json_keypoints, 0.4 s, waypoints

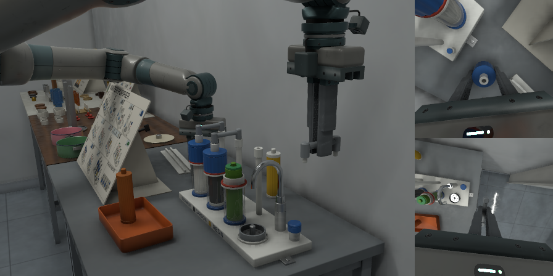R 753 -219 253, 0 0 -100, 30 -95 0, 10. L 624 320 25, 0 0 -100, -88 47 0, 57. Base. Camera 476 -868 468, 13 95 -27, 99 -15 -4
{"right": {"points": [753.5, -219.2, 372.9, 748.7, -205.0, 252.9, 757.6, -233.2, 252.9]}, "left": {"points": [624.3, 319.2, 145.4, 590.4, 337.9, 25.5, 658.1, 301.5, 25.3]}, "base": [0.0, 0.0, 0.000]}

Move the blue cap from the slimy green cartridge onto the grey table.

{"right": {"points": [753.2, -219.0, 372.7, 750.1, -210.1, 252.6, 756.3, -229.1, 252.7]}, "left": {"points": [624.6, 319.0, 145.4, 584.6, 340.7, 25.6, 663.6, 297.9, 25.2]}}
